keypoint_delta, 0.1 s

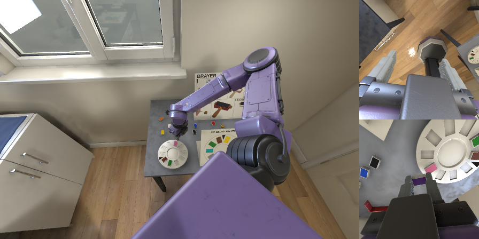R -5 659 367, 0 100 0, -62 0 -78, 29. L -510 298 31, 0 100 0, 74 0 67, 94. Base. Head -42 54. Camera 735, 0 81 59, 100 0 0

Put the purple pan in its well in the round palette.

R509515465502500491498500508 L500500500 B500500500 E500500
